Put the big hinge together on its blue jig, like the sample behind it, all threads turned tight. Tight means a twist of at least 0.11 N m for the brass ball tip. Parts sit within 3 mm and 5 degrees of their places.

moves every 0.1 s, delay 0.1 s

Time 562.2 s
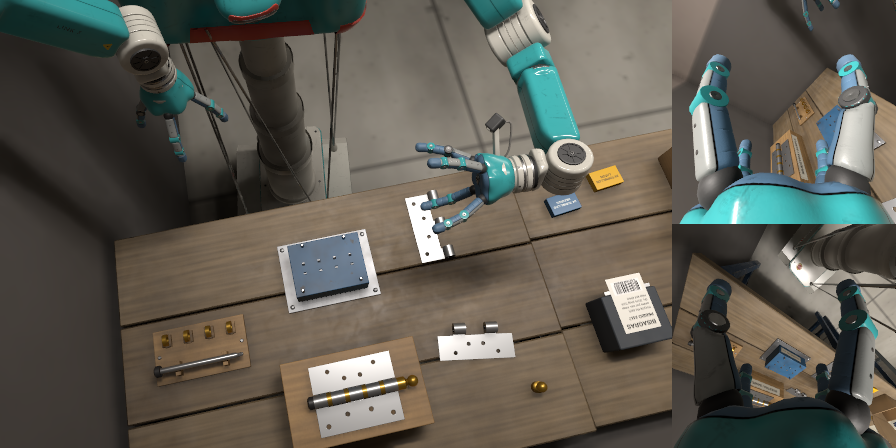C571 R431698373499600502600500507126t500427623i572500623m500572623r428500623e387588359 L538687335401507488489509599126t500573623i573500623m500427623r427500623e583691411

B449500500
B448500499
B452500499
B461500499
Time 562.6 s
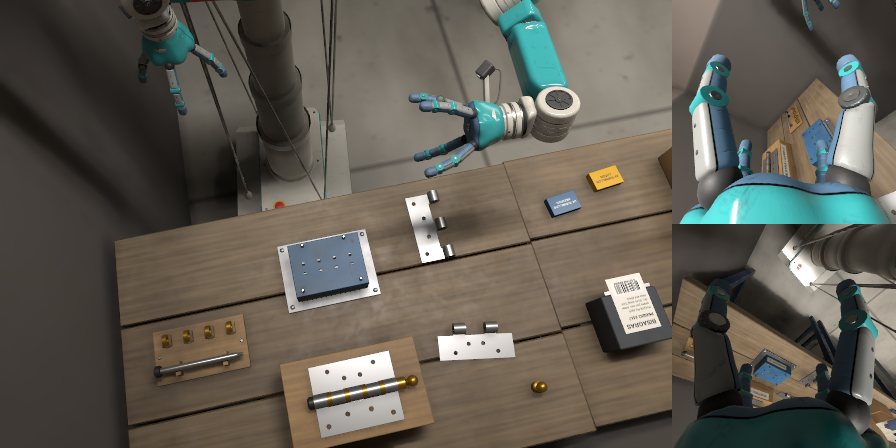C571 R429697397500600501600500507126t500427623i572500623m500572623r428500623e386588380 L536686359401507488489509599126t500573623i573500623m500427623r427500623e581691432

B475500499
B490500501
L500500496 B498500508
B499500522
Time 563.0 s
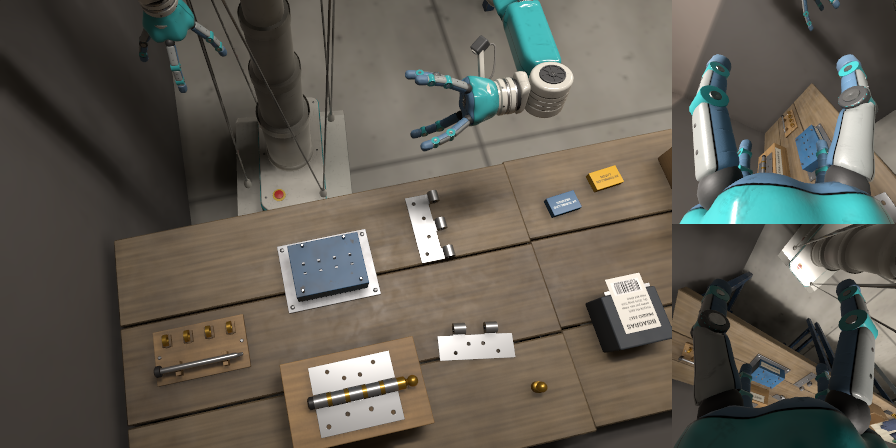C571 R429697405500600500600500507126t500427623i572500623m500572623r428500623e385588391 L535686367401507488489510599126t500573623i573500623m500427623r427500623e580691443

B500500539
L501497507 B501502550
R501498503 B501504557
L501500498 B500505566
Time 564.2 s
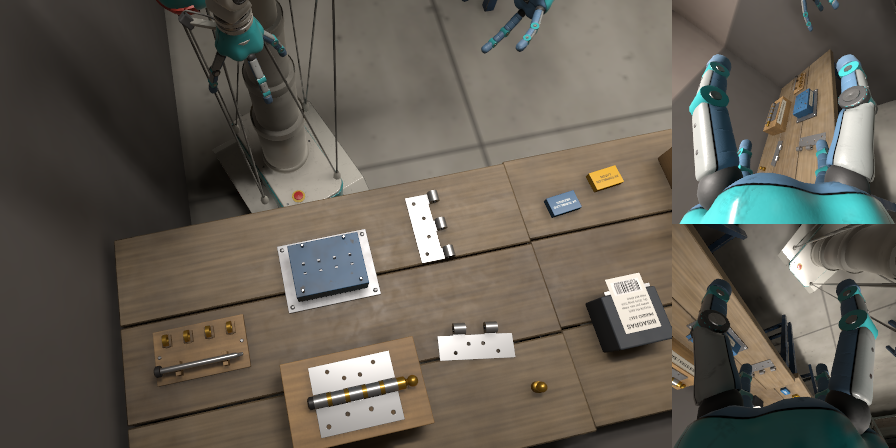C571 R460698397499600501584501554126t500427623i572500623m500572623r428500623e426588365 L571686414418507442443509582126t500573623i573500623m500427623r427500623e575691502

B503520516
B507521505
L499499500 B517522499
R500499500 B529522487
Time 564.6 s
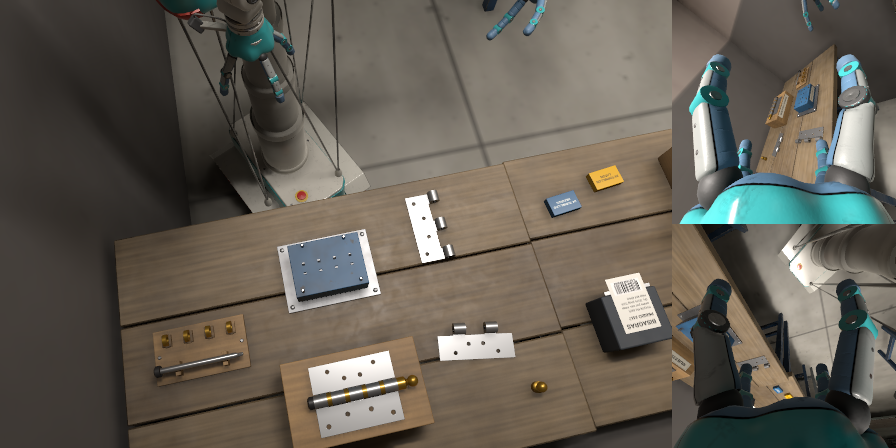C571 R464697396499600500580500560126t500427623i572500623m500572623r428500623e433588362 L575686421423507437437509577126t500573623i573500623m500427623r427500623e572691509

B540520478
B549519478
B557518478
B562517477
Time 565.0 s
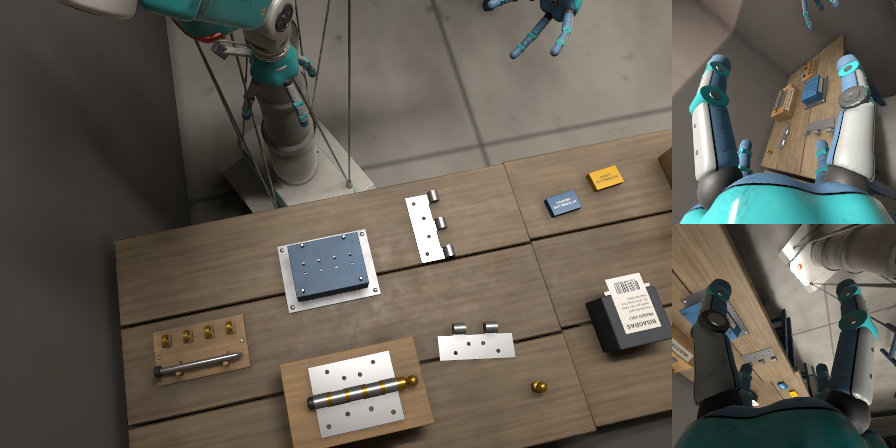C571 R476698381499600500580500560126t500427623i572500623m500572623r428500623e444588349 L586686407423507436437509577126t500573623i573500623m500427623r427500623e581691499

B566516477
L500499499 B568515477
B568514477
B565513476
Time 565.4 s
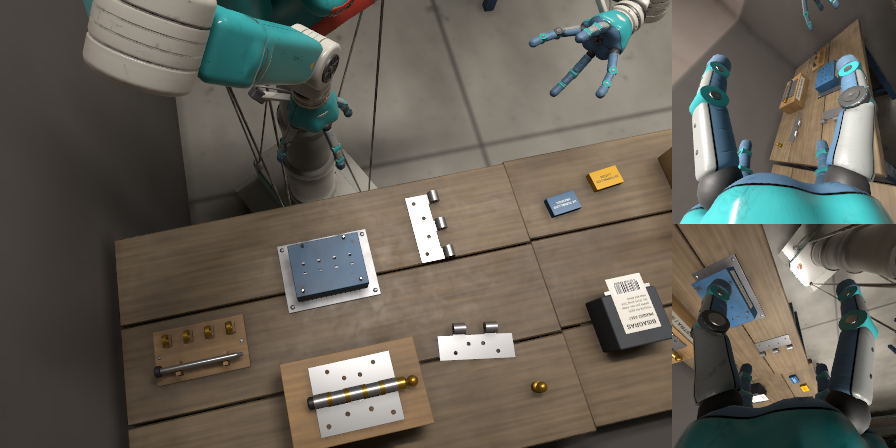C571 R492698360499600501580500560126t500427623i572500623m500572623r428500623e460588328 L602686385423507436437509577126t500573623i573500623m500427623r427500623e597691477

B559512476
B551511476
R497498503 B542511476
B532510476
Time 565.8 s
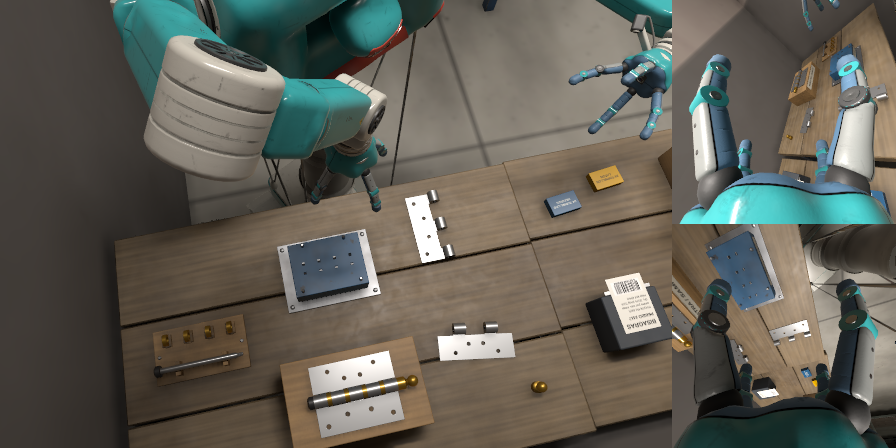C571 R506698342499600501580500560126t500427623i572500623m500572623r428500623e474588309 L616686367423507437437509577126t500573623i573500623m500427623r427500623e611691458

B520510476
B510510474
B505509476
B503508477
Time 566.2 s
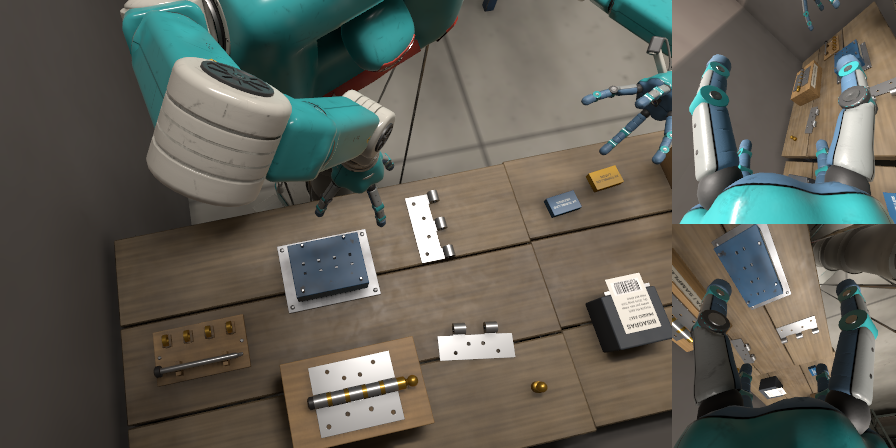C571 R506698337499600501583500556126t500427623i572500623m500572623r428500623e476588304 L618686358420507440441509580126t500573623i573500623m500427623r427500623e618691448

B503507469
B503507460
L500499498 B503506448
R499499500 B503505440
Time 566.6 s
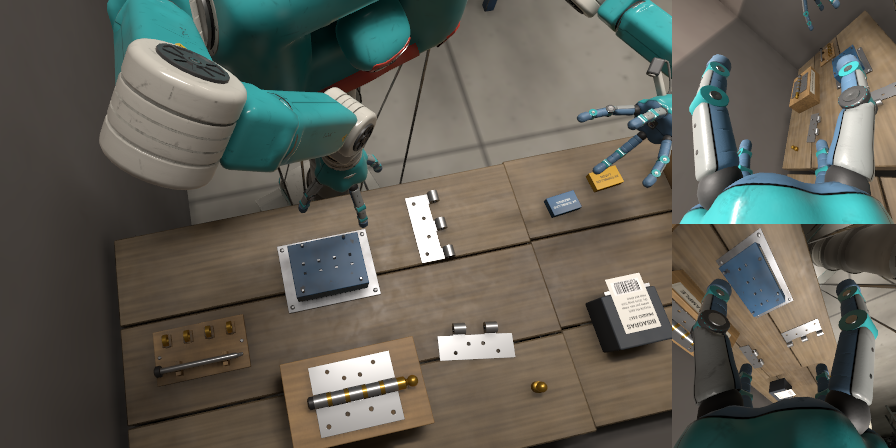C571 R500698338499600501588500548126t500427623i572500623m500572623r428500623e467588307 L613686346415507449449509586126t500573623i573500623m500427623r427500623e621691437

L499499500 B503503435
B502501429
L499499499 B502499424
R499499500 B502497422
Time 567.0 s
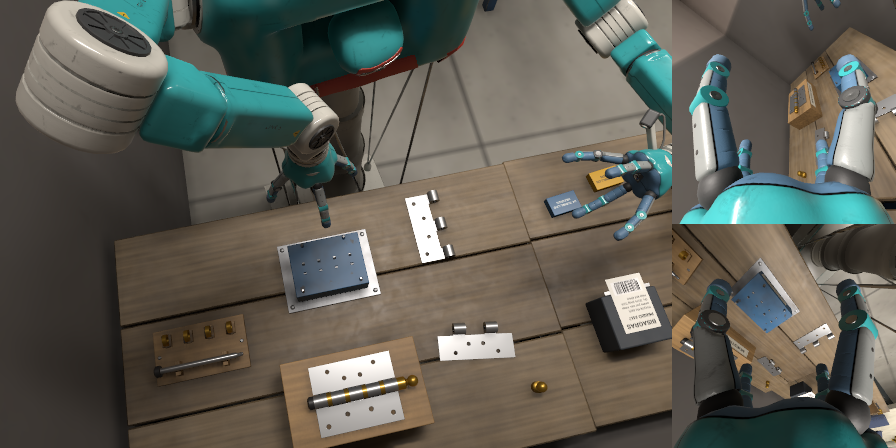C571 R487698340499600501596500529126t500427623i572500623m500572623r428500623e450588315 L599686326406507466467509594126t500573623i573500623m500427623r427500623e626691414

B502495422
B501493422
B501491426
B501488431
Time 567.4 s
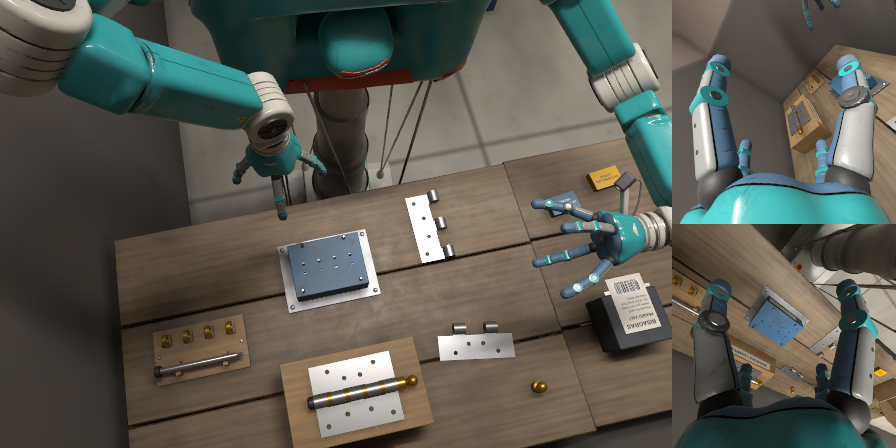C571 R474698344500600501600500507126t500427623i572500623m500572623r428500623e432588329 L580686305401507489490509599126t500573623i573500623m500427623r427500623e626691385

B501486439
B501484448
B501482457
L501499501 B501481465
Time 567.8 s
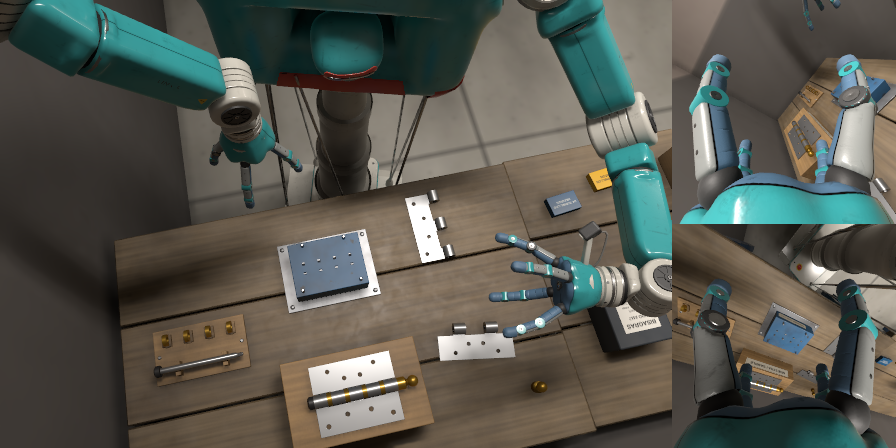C571 R464698350500600501599500489126t500427623i572500623m500572623r428500623e420588343 L562686292400507507507509599126t500573623i573500623m500427623r427500623e621691361

R500499500 B502479473
B503478481
hold
L501499501
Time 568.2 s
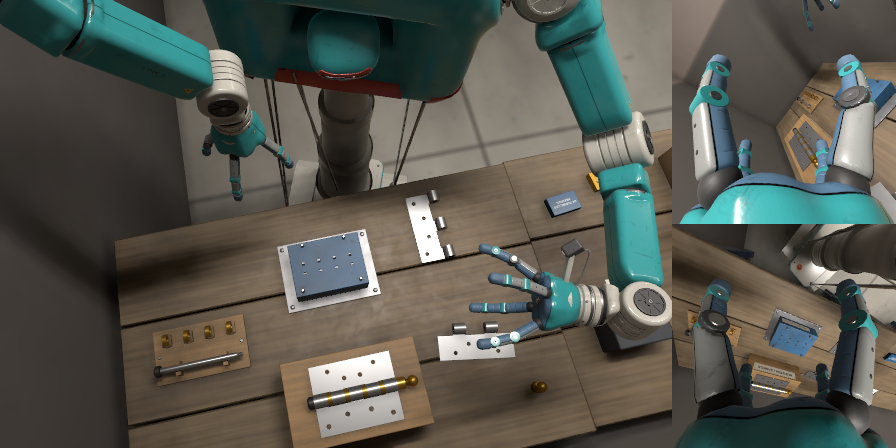C571 R461698352500600501598500482126t500427623i572500623m500572623r428500623e416588350 L555686289401507513514509599126t500573623i573500623m500427623r427500623e618691352

hold
hold
hold
hold
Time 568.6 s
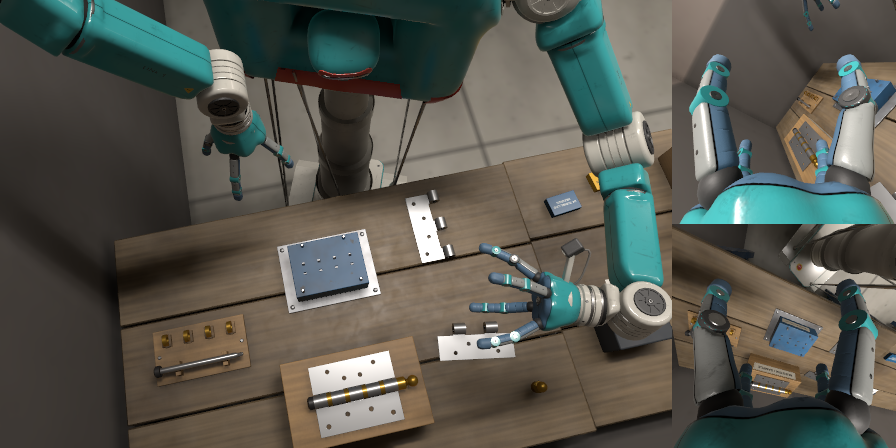C571 R461698353500600501598500482126t500427623i572500623m500572623r428500623e416588350 L555686289401507513514509599126t500573623i573500623m500427623r427500623e618691352

R500501501e493508498 L500501501 B500500500
R500507501e479528495 L500507501e493514500
R500515503e470547493 L499514503e488526500
R500521500e471555493 L501520501e490530501
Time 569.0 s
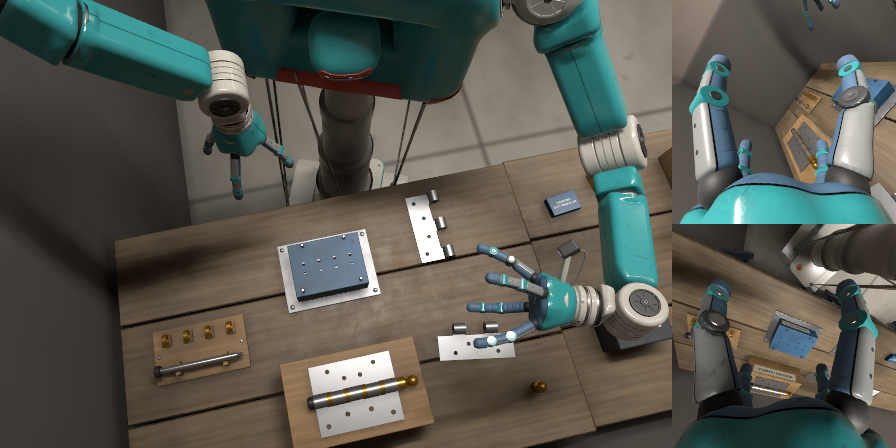C571 R461700354500600501598501482126t500427623i572500623m500572623r428500623e411593351 L555689290401506514514510598126t500573623i573500623m500427623r427500623e617693352

R501521497e475555495 L502521499e492528502
R502516499e478551498 L502517501e494525501
R501508503e481542499 L501508503e494516500
R499502504e487525499 L499500503e495506499
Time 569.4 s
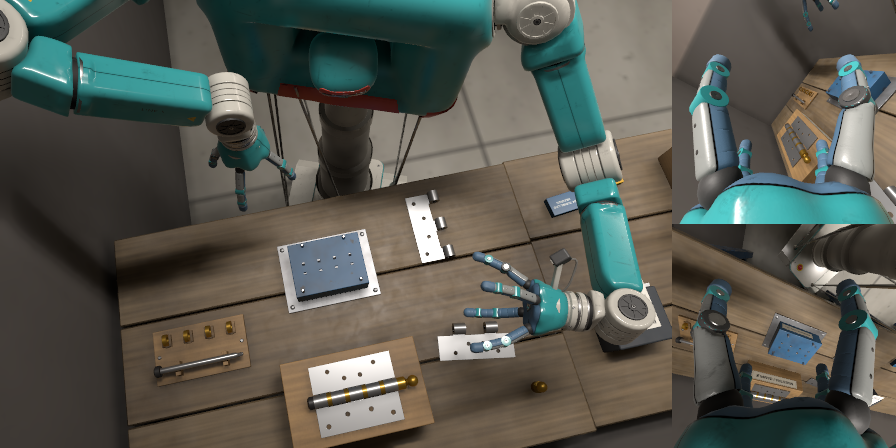C571 R462709352500600501598501483126t500427623i572500623m500572623r428500623e400617348 L556698289401507513514509599126t500573623i573500623m500427623r427500623e613705352

Re495509500 L498498500
hold
L500500499
R500498502
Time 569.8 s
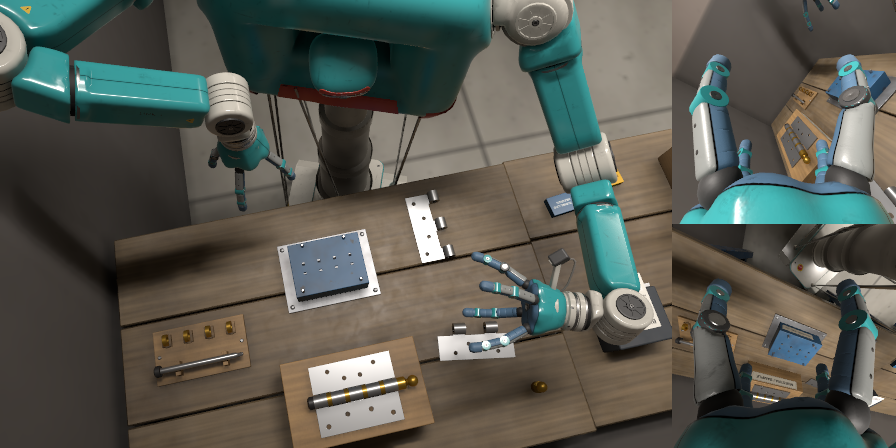C571 R461709352500600501598500483126t500427623i572500623m500572623r428500623e397623347 L555698289401507513514509599126t500573623i573500623m500427623r427500623e612707352

Li502500499r498500499
Li508500496r492500496
Li514500492r486500492
Li519500488r481500488
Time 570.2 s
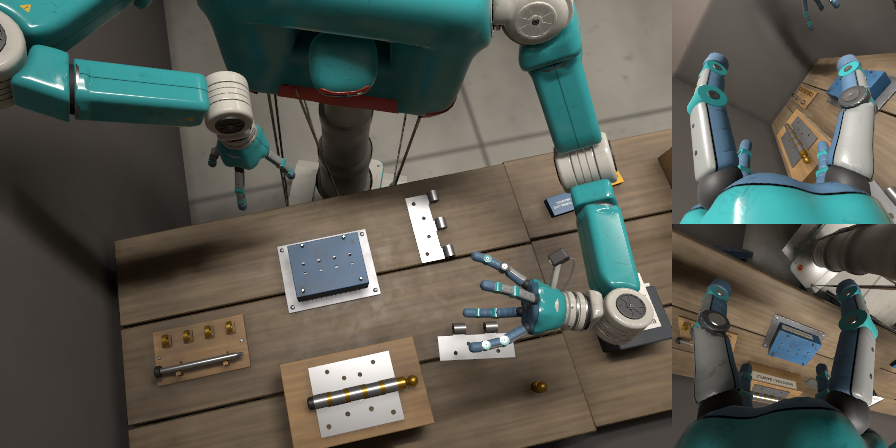C571 R461709352500600501599500483126t500427623i572500623m500572623r428500623e397623347 L555698289401507513514509599126t500573623i577500621m500427623r423500621e612707352

Li514500491r486500491
Li511500492r489500492
Li505500496r495500496
Li503500497r497500497
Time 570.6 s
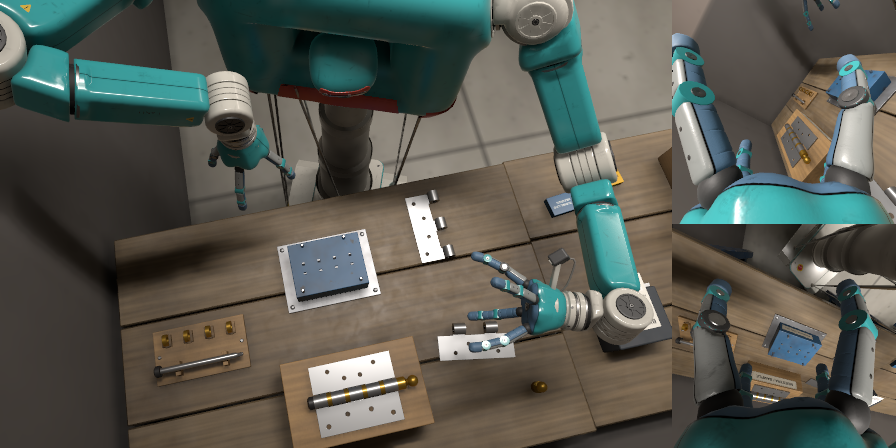C571 R461709352500600501599500483126t500427623i572500623m500572623r428500623e397623347 L555698289401507513514509599126t500573623i594500610m500427623r406500610e612707352

Lt500499500m500501500
R498500494498500500500 L501502501503499497500t500491500m500509500
R495502483496500500500 L503507501507496493500t500488500m500512500
R492504469494500500500 L505513501511493488500t500489500i501500500m500511500r499500500
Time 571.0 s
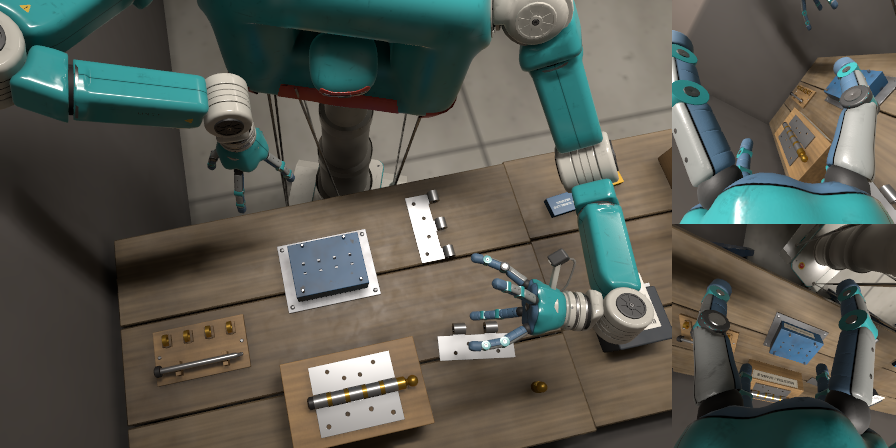C571 R461709350500600499599500483126t500427623i572500623m500572623r428500623e396623347 L555699289401509512513506599121t500567624i596500608m500433624r404500608e612707352

R489506455491500500500 L506519501516491483500t500492500m500509500
R486507446489500500500 L507521500519490480500t500495500m500504500
R484508441487500500500 L507523500520489478500t500499500m500501500
R483508439487500500500e496508500 L507524500520489478500t500498501i498500502m500513501r502500502
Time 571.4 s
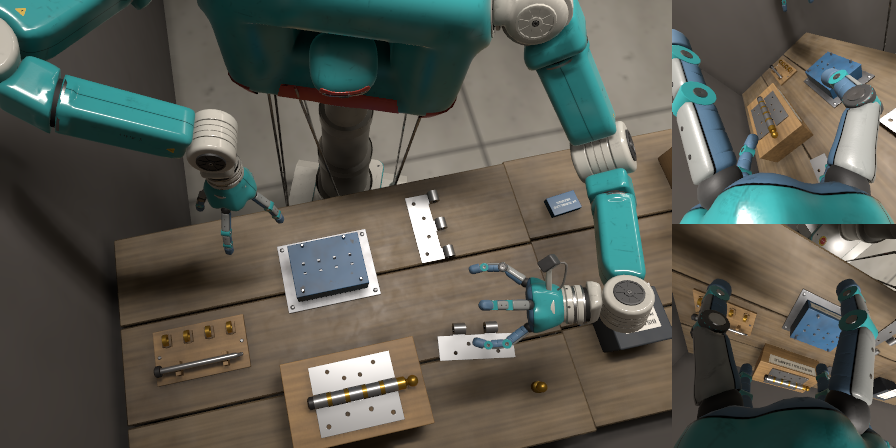C571 R456713329500599485599497483126t500427623i572500623m500572623r428500623e393626349 L558708289406533504497479598100t500557624i597500608m500443624r403500608e619704355

R483508439487500500500e499509498 L507524500520488478500t500501500i499500500m500502500r501500500
R484509439486500500500e499513497 L508523499520487478500t500495500m500509500
R484509439486500499500e503514495 L507524499519486478500t500482499i498500502m500522498r502500502
R484508439487500499500e504517494 L507525500517484479500t500500499i503500497m500496499r497500497
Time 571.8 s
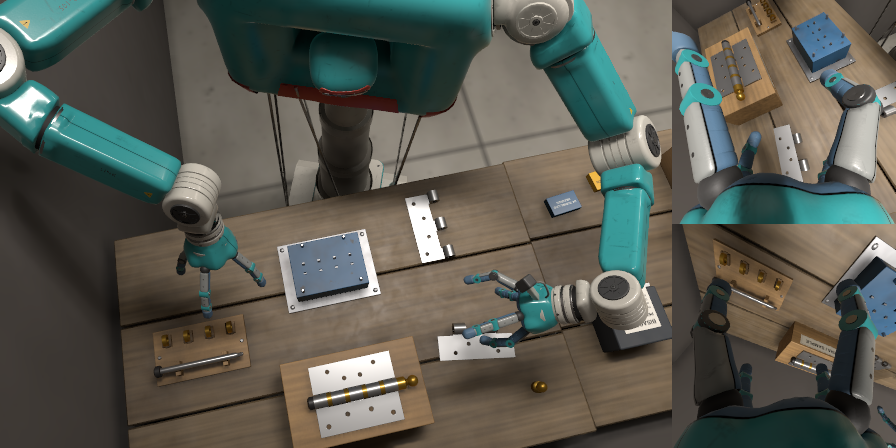C571 R448717301501594466598494484126t500427623i572500623m500572623r428500623e392630348 L562720288421562503469457585090t500554624i593500611m500450624r407500611e625698354

R485508439487500500500e507519492 L507525500515481479500i503500497r497500497
R486508443488500500500e510519491 L507525500513479479500
R487507449489500500500 L506524500510478480500i503500497r497500497
R490505460491500500500 L506524500509477480500
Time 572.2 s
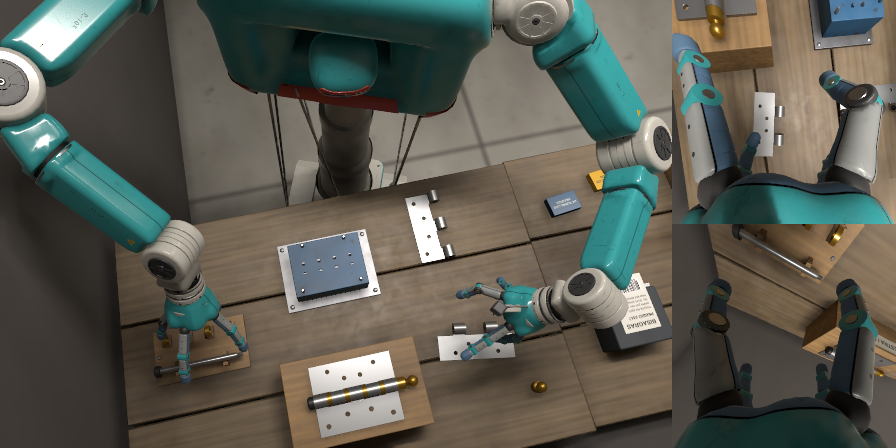C571 R441721274501587450598491485126t500427623i572500623m500572623r428500623e395638345 L565733288445583500434456560095t500555623i593500611m500446623r407500611e626694352

R494502473493500500500 L506524500508476480500
R497500486496500499500 L505524500507475480500
R499499495 L505524500506475480500
L506523500506477481500
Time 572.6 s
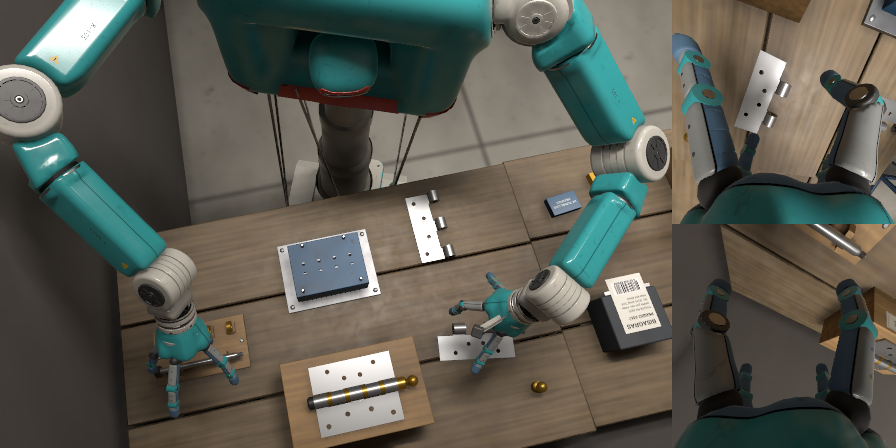C571 R439723263501582443598489486126t500427623i572500623m500572623r428500623e398643343 L568744288474596496407476527097t500556623i593500611m500445623r407500611e624694349

L505521500506478482500
L504519500504483486500
L502517501502490492500
L501511501501495496500
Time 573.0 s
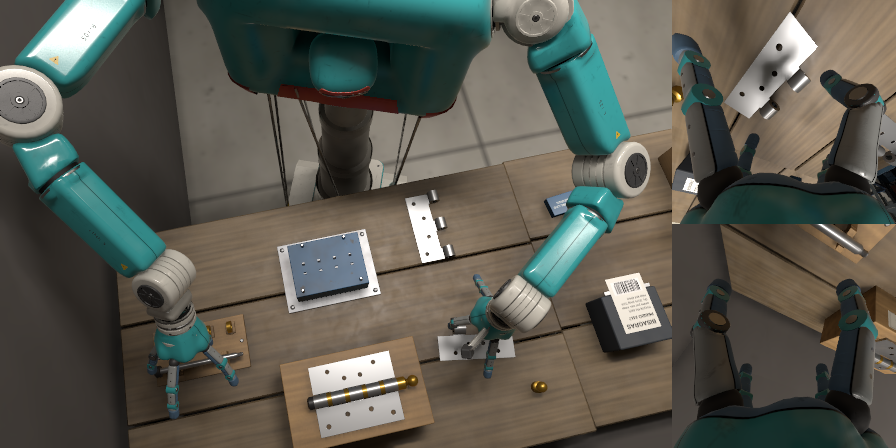C571 R439723263502582443598488486126t500427623i572500623m500572623r428500623e398643343 L571754287498600499400498498097t500556623i593500611m500445623r407500611e617697344

hold
hold
R500499501 L500499501
hold
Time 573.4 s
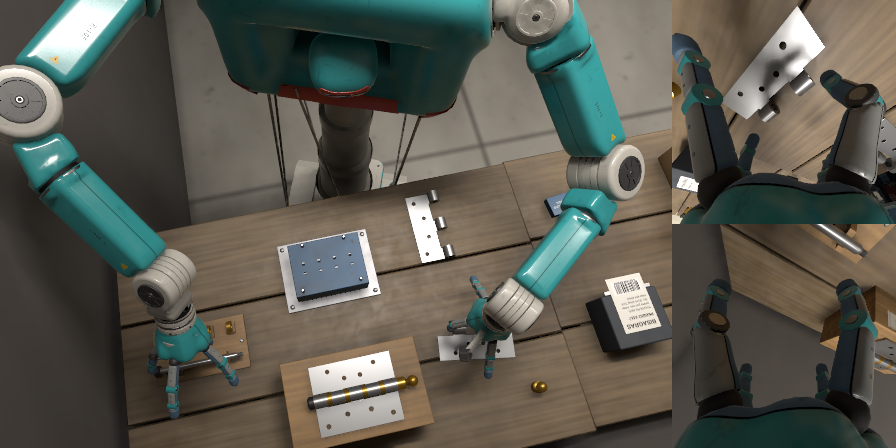C571 R439723263502582443598488486126t500427623i572500623m500572623r428500623e398643343 L571756287500600500400500496097t500556623i593500611m500445623r407500611e615698343

hold
hold
hold
hold
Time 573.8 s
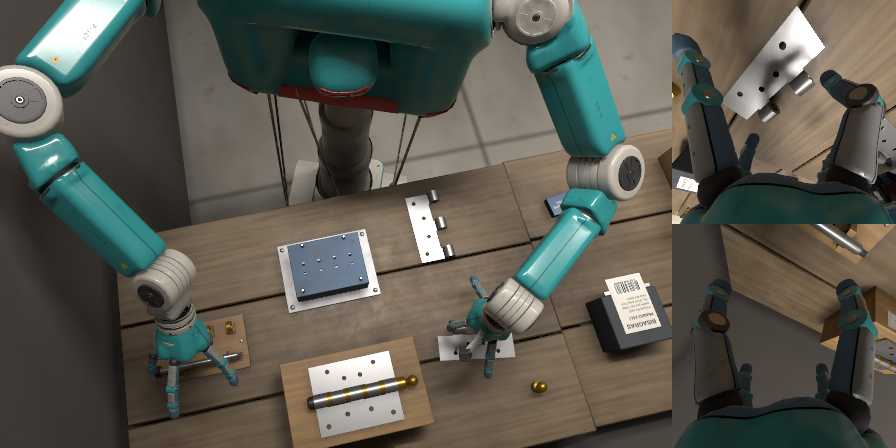C571 R439723263502582443598488486126t500427623i572500623m500572623r428500623e398643343 L571756287500600500400500496097t500556623i593500611m500445623r407500611e615698343

R501497502 L500497501
hold
hold
hold
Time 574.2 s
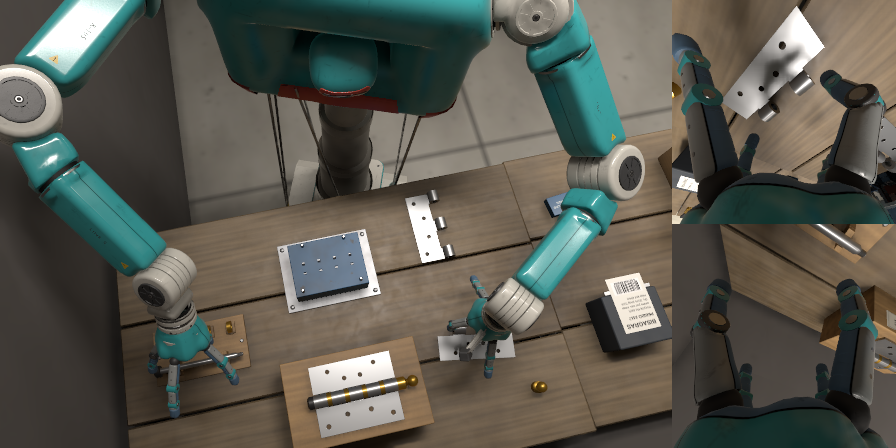C571 R439722264502582443598488486126t500427623i572500623m500572623r428500623e397643343 L571756287500600500400500496097t500556623i593500611m500445623r407500611e615698343

L502507502
L502515503500501500500
L502518503
L501515502
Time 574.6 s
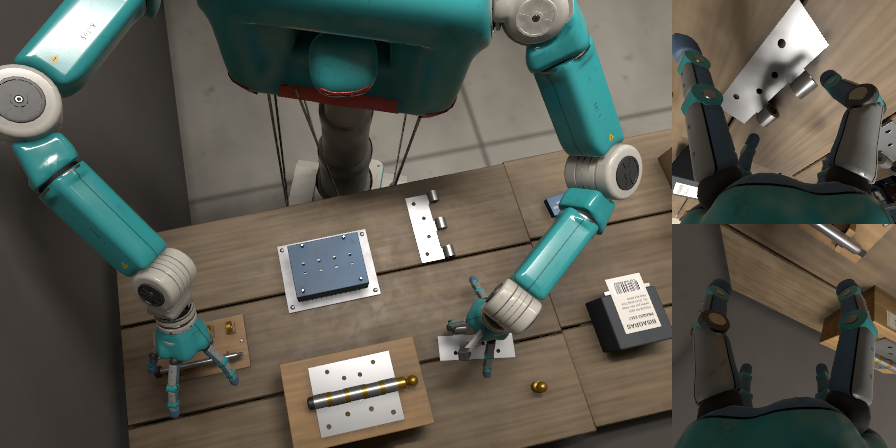C571 R439722264502582443598488486126t500427623i572500623m500572623r428500623e397643343 L571761288500600500400500496097t500556623i593500611m500445623r407500611e614699344

L500513501
L500511501
L500506501
hold
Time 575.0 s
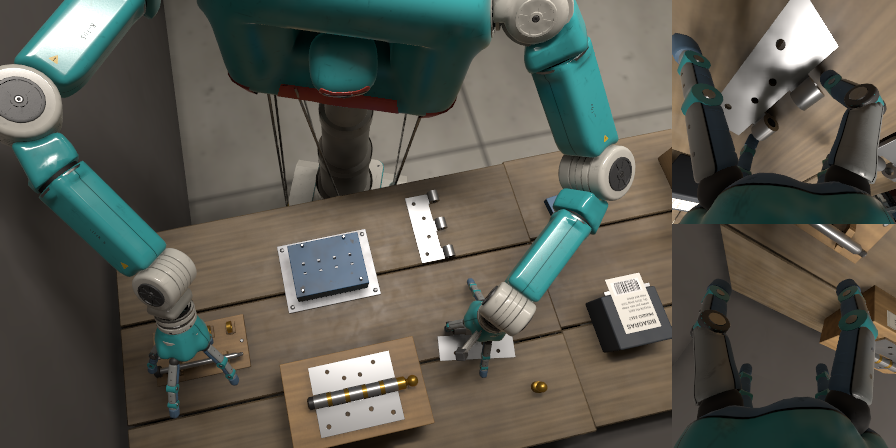C571 R439722264502582443598488486126t500427623i572500623m500572623r428500623e397643343 L572767288500600500400500496097t500556623i593500611m500445623r407500611e613701345

hold
Lt500492500i503500497m500505500r497500497
Lt500484497m500512500
Lt500486498m500512500
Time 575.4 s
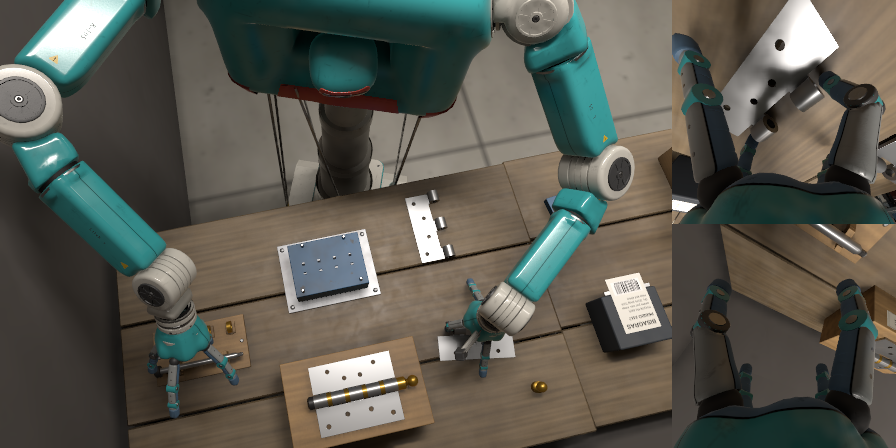C571 R439722264502582443598488486126t500427623i572500623m500572623r428500623e397643343 L571767288500600500400500496091t500551623i593500611m500447623r407500611e613702345

Lt500501500m500512496
Lt500502502i503500497m500510500r497500497
Lt500488500i501500499m500524497r499500499
Lt500472495i499500501m500534492r501500501
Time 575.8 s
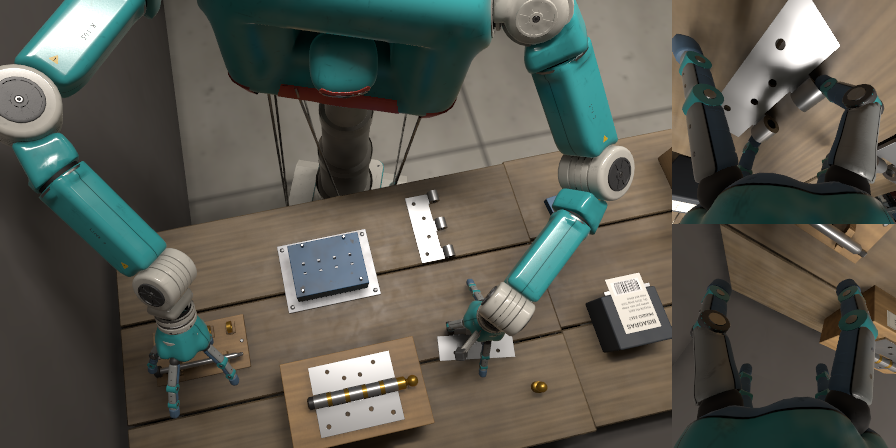C571 R439722264502582443598488486126t500427623i572500623m500572623r428500623e397643343 L572767288500600500400500496081t500550623i592500612m500455622r408500612e613702345

Lt500470493i496500503m500536489r504500503
Lt500466491i496500503m500540486r504500503
Li496500503m500541485r504500503
Lt500469492i496500503m500542485r504500503
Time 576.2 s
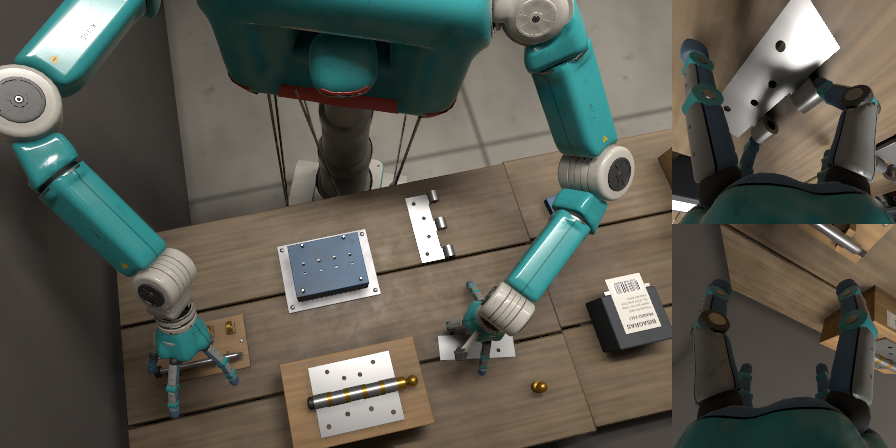C571 R439722264502582443598488486126t500427623i572500623m500572623r428500623e397643343 L572767288500600500400500496077t500546623i588500615m500455623r412500615e613702345

hold
hold
hold
hold
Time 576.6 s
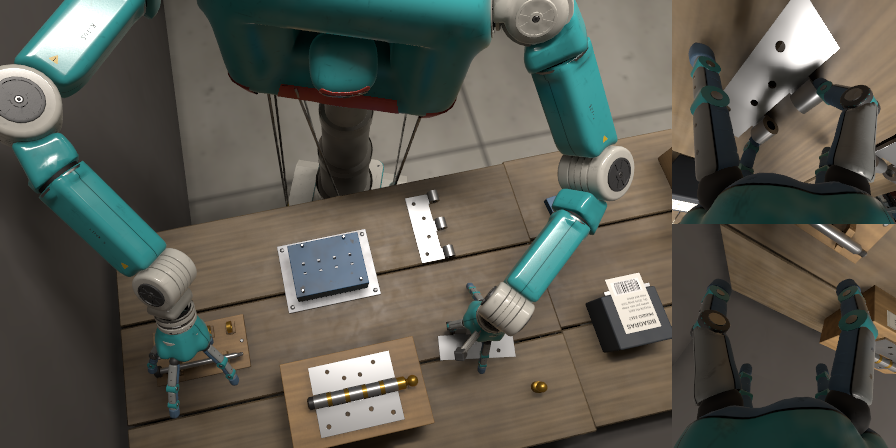C571 R439722264502582443598488486126t500427623i572500623m500572623r428500623e397643343 L572767288501600500400501496077t500546623i585500618m500455623r415500618e612702345

hold
L500497500501500501500
L501494499507500501500
L501490498513500501500
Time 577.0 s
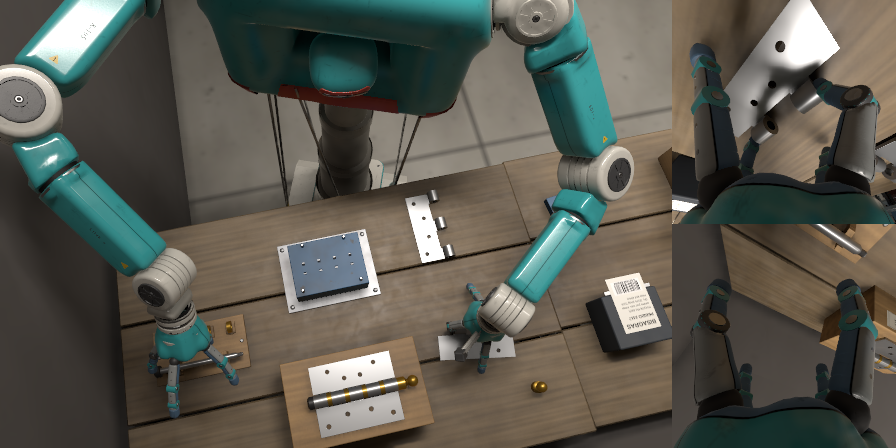C571 R439722264502582443598488486126t500427623i572500623m500572623r428500623e397643343 L572767288500600502400500496077t500546623i585500618m500455623r415500618e612702345

L500484496518500501500
L499477495520500501500
L499465497513500501500
L499455500504501501500e507482490
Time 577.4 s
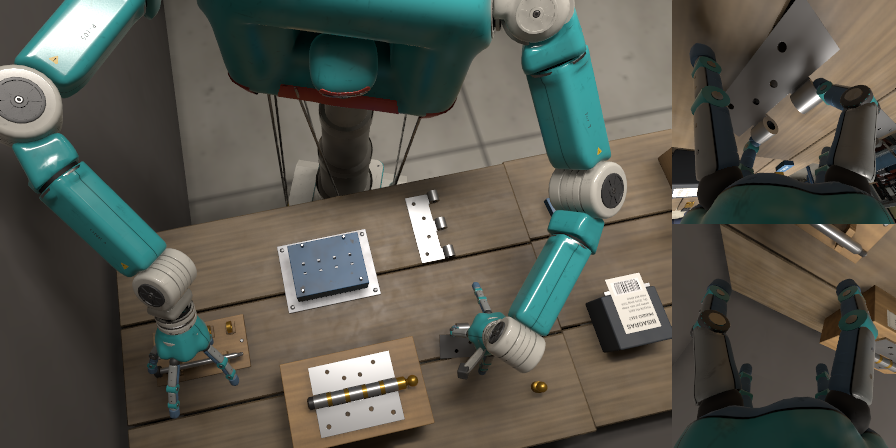C571 R439723263502582443598488486126t500427623i572500623m500572623r428500623e397643343 L571759287499596528400500496077t500546623i585500618m500455623r415500618e605697335

L498451502499504501500e517475491
R500498502 L493452504498508501500e518469489
L484461508497518503500e514470489
L475472512495527505500e506480492
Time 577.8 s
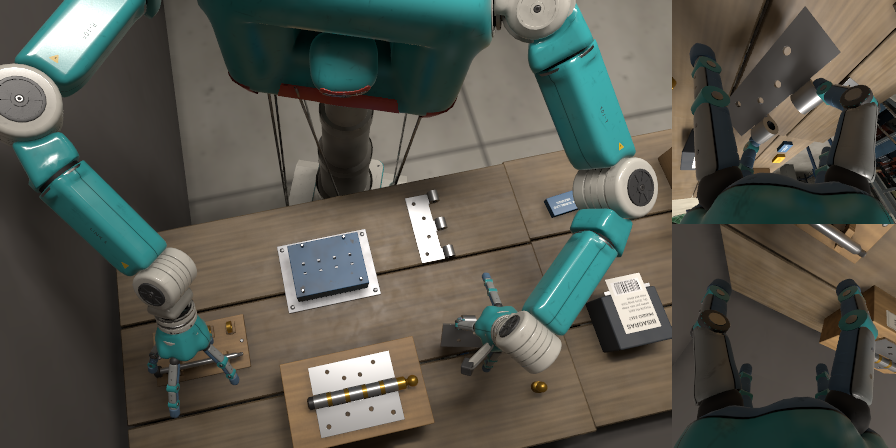C571 R439722264502582443598488486126t500427623i572500623m500572623r428500623e397643343 L569740287500596527400498506077t500546623i585500618m500455623r415500618e610687331

L471484515494531505500e499493495
L471492515494531505500e495500496
L471497514495531505500e493501496
L470497513495532505500
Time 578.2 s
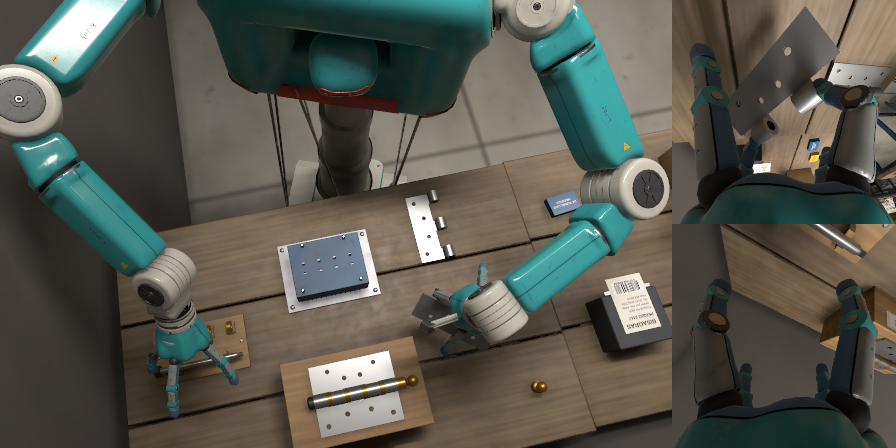C571 R439722264502582443598488486126t500427623i572500623m500572623r428500623e397643343 L557735293503598519414493551077t500546623i585500618m500455623r415500618e611682328

L470497514494532504500
L471497515495532503500
L471497514495532502500
L470497514495532502500
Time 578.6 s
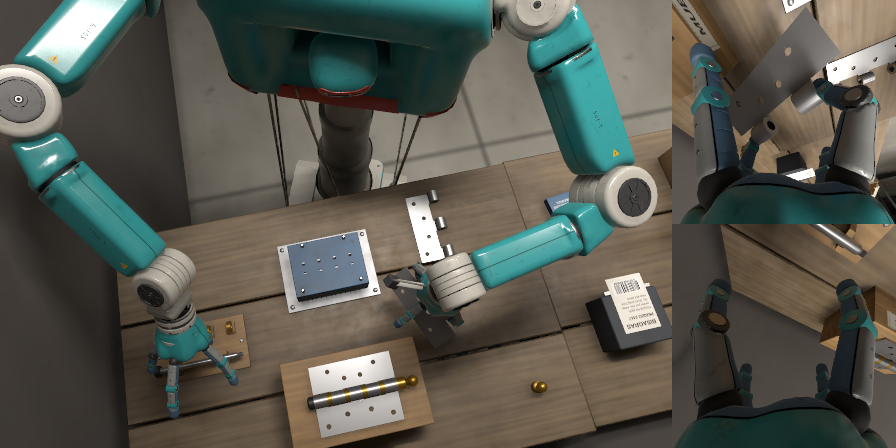C571 R439722264502582443598488486126t500427623i572500623m500572623r428500623e397643343 L544735299504599509449494586077t500546623i585500618m500455623r415500618e606683326

L471497514495531501500
L471497514495531500500
L471497514495532499500
L471497515495532498500
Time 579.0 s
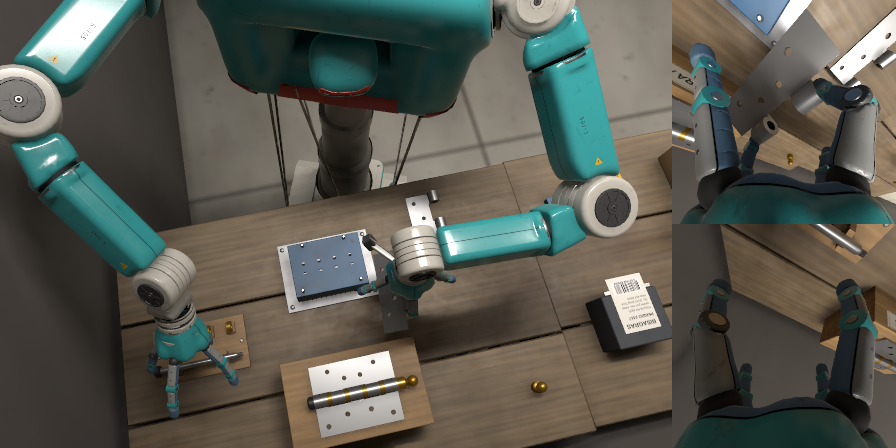C571 R439722264502582443598488486126t500427623i572500623m500572623r428500623e397643343 L531735304505600500495501600077t500546623i585500618m500455623r415500618e599683322

L471497515495532498500
L471497515496532497500
L470497514496532496500
L470497514495531495500
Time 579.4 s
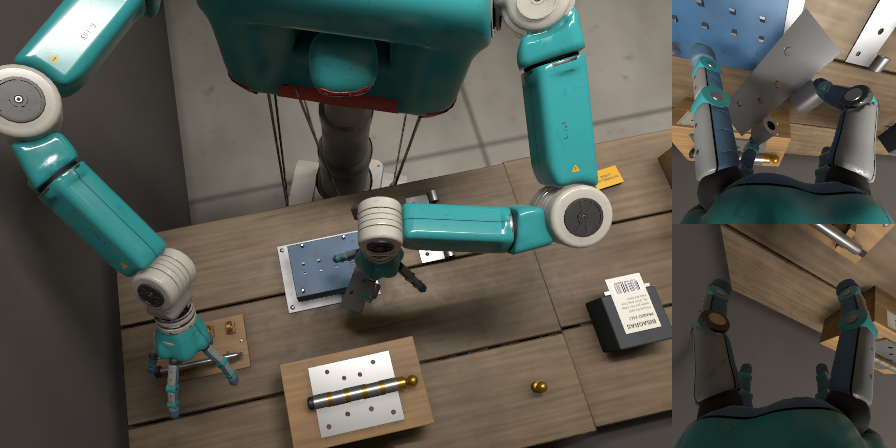C571 R439722264502582443598488486126t500427623i572500623m500572623r428500623e397643343 L518735310506599490544507590077t500546623i585500618m500455623r415500618e588682319

L471497514495531494500
L471497515496531493500
L471498515496531493500
L472498515496531493500
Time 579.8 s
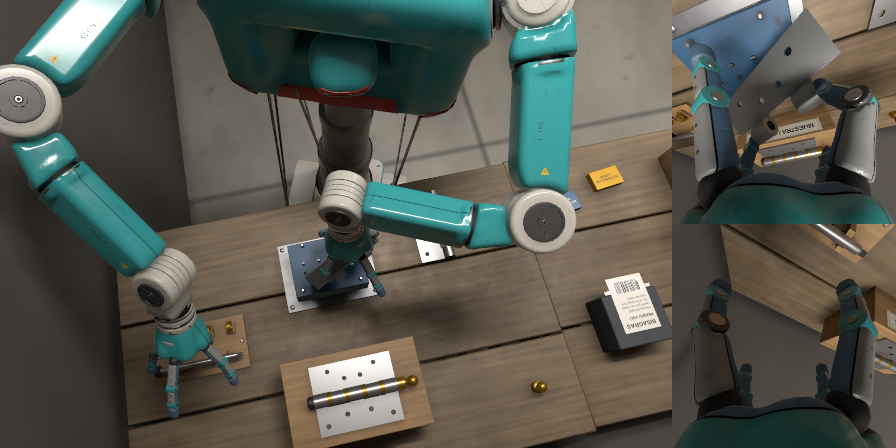C571 R439722264502582443598488486126t500427623i572500623m500572623r428500623e397643343 L505735316508598480581506559077t500546623i585500618m500455623r415500618e574679316

L474501514496529494500
L477506512497524495500
L487512507498515496500
L495514503e493502502
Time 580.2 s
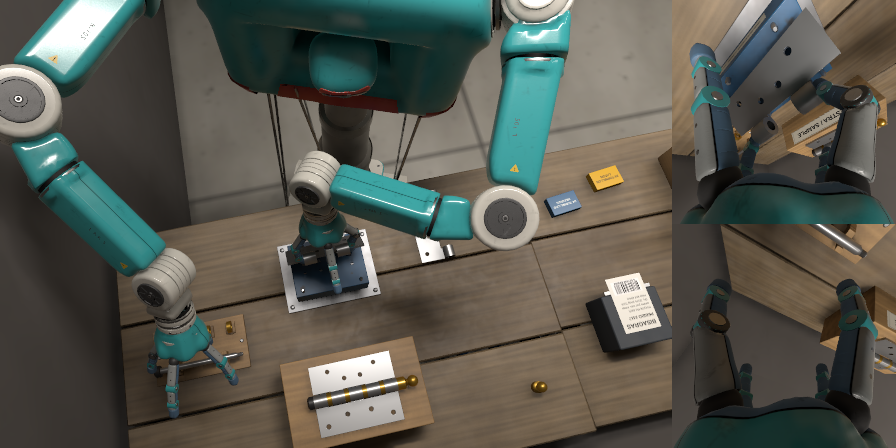C571 R439722264502582443598488486126t500427623i572500623m500572623r428500623e397643343 L495738321506596472597501522077t500546623i585500618m500455623r415500618e561676315

L500509501
hold
hold
hold
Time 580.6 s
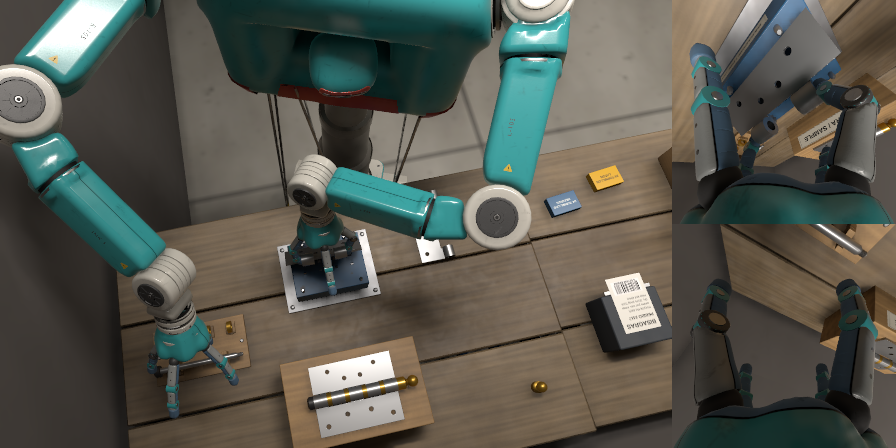C571 R439722264502582443598488486126t500427623i572500623m500572623r428500623e397643343 L494742321506596471598500520077t500546623i585500618m500455623r415500618e559677316

hold
L501498501505500501500
L502499501510500502500
L503500501513500503500
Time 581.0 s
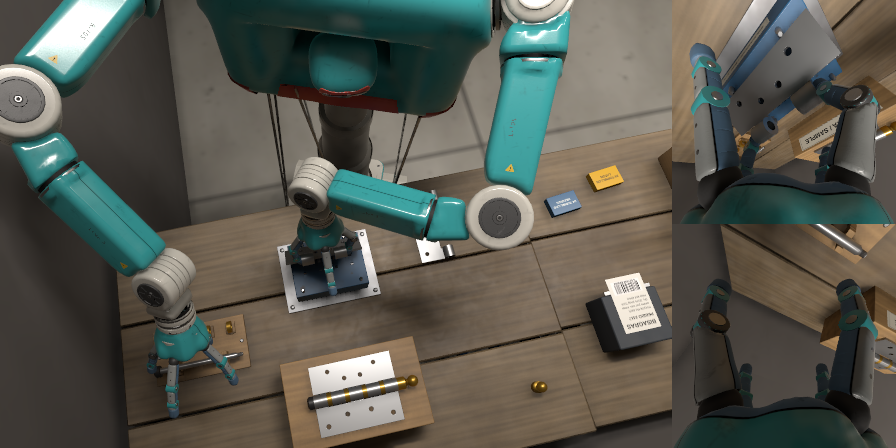C571 R439722264502582443598488486126t500427623i572500623m500572623r428500623e397643343 L495742321505597476598500520077t500546623i585500618m500455623r415500618e560677316

L502500502515500504500
L502500502516500504500
L502501502516500504500
L502501503513500503500
